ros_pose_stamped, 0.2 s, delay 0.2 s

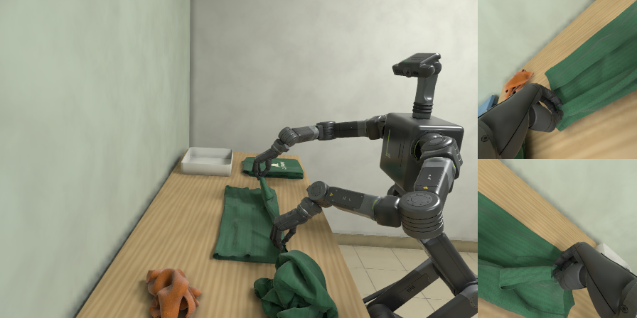R 565 -213 126, 2 0 -100, 100 0 2, 0, tips 15 50 120, 21 59 126, 3 56 125, -12 51 122, -28 53 110. L 497 259 61, 2 0 -100, -100 0 -2, 0, tips 18 -48 120, 25 -61 125, 5 -58 125, -13 -54 122, -28 -55 109. Base. Camera 624 1339 678, 3 -96 -29, -100 -5 5
right_pose: {position: {x: 0.5652, y: -0.2135, z: 0.1257}, orientation: {x: 0.706, y: 0.708, z: 0.006, w: 0.007}}
right_gripper: {position: 0.0000}
right_thumb: {thumb_x: 0.0150, thumb_y: 0.0500, thumb_z: 0.1201}
right_index: {index_x: 0.0212, index_y: 0.0590, index_z: 0.1259}
right_middle: {middle_x: 0.0027, middle_y: 0.0558, middle_z: 0.1248}
right_ring: {ring_x: -0.0121, ring_y: 0.0510, ring_z: 0.1219}
right_little: {little_x: -0.0281, little_y: 0.0528, little_z: 0.1095}
left_pose: {position: {x: 0.4966, y: 0.2591, z: 0.0612}, orientation: {x: -0.709, y: 0.706, z: -0.009, w: 0.008}}
left_gripper: {position: 0.0000}
left_thumb: {thumb_x: 0.0180, thumb_y: -0.0476, thumb_z: 0.1205}
left_index: {index_x: 0.0249, index_y: -0.0609, index_z: 0.1253}
left_middle: {middle_x: 0.0047, middle_y: -0.0579, middle_z: 0.1247}
left_ring: {ring_x: -0.0127, ring_y: -0.0538, ring_z: 0.1218}
left_little: {little_x: -0.0279, little_y: -0.0555, little_z: 0.1091}
base: {forward: 0.0000, left: 0.0000, turn_left: 0.000}

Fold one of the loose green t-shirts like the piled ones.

right_pose: {position: {x: 0.6078, y: -0.2097, z: 0.0809}, orientation: {x: 0.706, y: 0.708, z: 0.009, w: 0.009}}
right_thumb: {thumb_x: 0.0200, thumb_y: 0.0747, thumb_z: 0.1050}
right_index: {index_x: 0.0197, index_y: 0.0361, index_z: 0.1158}
right_middle: {middle_x: 0.0044, middle_y: 0.0450, middle_z: 0.1198}
right_ring: {ring_x: -0.0120, ring_y: 0.0508, ring_z: 0.1219}
right_little: {little_x: -0.0280, little_y: 0.0528, little_z: 0.1095}
left_pose: {position: {x: 0.5014, y: 0.2595, z: 0.0455}, orientation: {x: -0.709, y: 0.705, z: -0.009, w: 0.008}}
left_thumb: {thumb_x: 0.0201, thumb_y: -0.0723, thumb_z: 0.1059}
left_index: {index_x: 0.0200, index_y: -0.0400, index_z: 0.1165}
left_middle: {middle_x: 0.0049, middle_y: -0.0488, middle_z: 0.1205}
left_ring: {ring_x: -0.0127, ring_y: -0.0537, ring_z: 0.1218}
